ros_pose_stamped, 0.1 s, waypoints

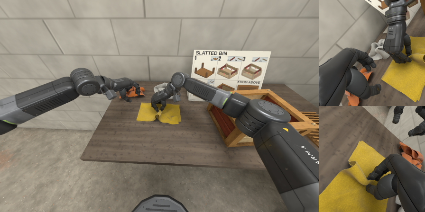R 582 35 16, 0 0 -100, 5 100 0, 0, tips 12 34 124, 20 49 125, 5 50 125, -10 40 59, -21 40 53. L 575 161 122, 24 -18 -95, -76 57 -30, 40, tips 15 -19 124, 24 -74 125, 6 -74 125, -10 -40 66, -21 -39 59. Base. Head 3 35. Camera 162 6 468, 71 4 -70, 5 -100 -1
right_pose: {position: {x: 0.5823, y: 0.0347, z: 0.0157}, orientation: {x: -0.026, y: -1.000, z: 0.000, w: 0.000}}
right_gripper: {position: 0.0000}
right_thumb: {thumb_x: 0.0124, thumb_y: 0.0344, thumb_z: 0.1242}
right_index: {index_x: 0.0199, index_y: 0.0490, index_z: 0.1251}
right_middle: {middle_x: 0.0052, middle_y: 0.0496, middle_z: 0.1249}
right_ring: {ring_x: -0.0096, ring_y: 0.0400, ring_z: 0.0588}
right_little: {little_x: -0.0212, little_y: 0.0400, little_z: 0.0534}
left_pose: {position: {x: 0.5750, y: 0.1612, z: 0.1225}, orientation: {x: -0.441, y: 0.884, z: -0.137, w: 0.067}}
left_gripper: {position: 0.0401}
left_thumb: {thumb_x: 0.0148, thumb_y: -0.0191, thumb_z: 0.1242}
left_index: {index_x: 0.0239, index_y: -0.0740, index_z: 0.1253}
left_middle: {middle_x: 0.0065, middle_y: -0.0745, middle_z: 0.1252}
left_ring: {ring_x: -0.0097, ring_y: -0.0399, ring_z: 0.0661}
left_little: {little_x: -0.0210, little_y: -0.0394, little_z: 0.0595}
base: {forward: 0.0000, left: 0.0000, turn_left: 0.000}
head: {pan: 0.050, tilt: 0.618}

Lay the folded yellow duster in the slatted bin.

right_pose: {position: {x: 0.5822, y: 0.0340, z: 0.0115}, orientation: {x: -0.025, y: -1.000, z: 0.001, w: 0.001}}
right_thumb: {thumb_x: 0.0177, thumb_y: 0.0621, thumb_z: 0.1128}
right_index: {index_x: 0.0192, index_y: 0.0360, index_z: 0.1191}
right_middle: {middle_x: 0.0048, middle_y: 0.0375, middle_z: 0.1179}
right_ring: {ring_x: -0.0096, ring_y: 0.0410, ring_z: 0.0568}
right_little: {little_x: -0.0212, little_y: 0.0410, little_z: 0.0514}
left_pose: {position: {x: 0.5753, y: 0.1605, z: 0.1223}, orientation: {x: -0.443, y: 0.883, z: -0.138, w: 0.069}}
left_gripper: {position: 0.0402}
left_thumb: {thumb_x: 0.0149, thumb_y: -0.0190, thumb_z: 0.1242}
left_index: {index_x: 0.0239, index_y: -0.0740, index_z: 0.1252}
left_middle: {middle_x: 0.0064, middle_y: -0.0747, middle_z: 0.1251}
left_ring: {ring_x: -0.0098, ring_y: -0.0398, ring_z: 0.0660}
left_little: {little_x: -0.0207, little_y: -0.0394, little_z: 0.0595}
base: {forward: -0.0007, left: 0.0004, turn_left: 0.000}
head: {pan: 0.052, tilt: 0.617}
